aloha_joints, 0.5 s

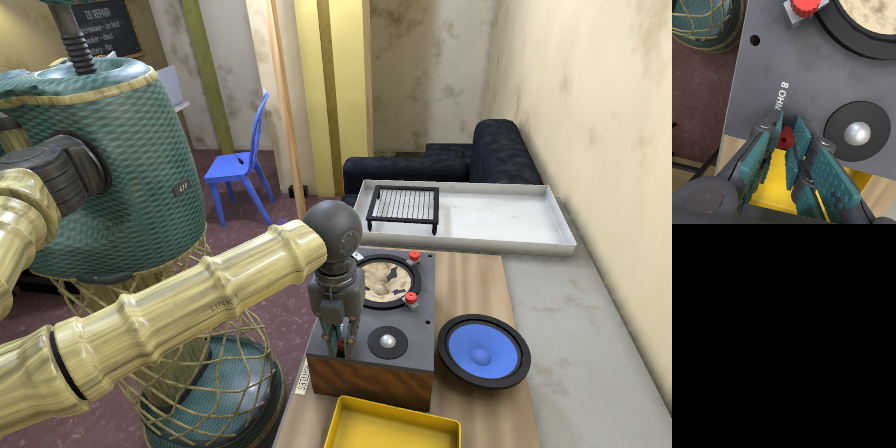R joints 89 56 91 112 -90 -91 -40, 692 -262 1019, 0 0 -100, 100 9 0, 15. Torso joints 702. Base. Camera 854 -664 1551, -30 78 -56, 95 31 -8
[1.559, 0.983, 1.587, 1.947, -1.574, -1.585, -0.699, 0.14, 0.702, 0.000, 0.000, 0.000]

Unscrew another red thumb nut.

[1.567, 0.983, 1.587, 1.948, -1.567, -1.589, -0.698, 0.26, 0.702, 0.000, 0.000, 0.000]
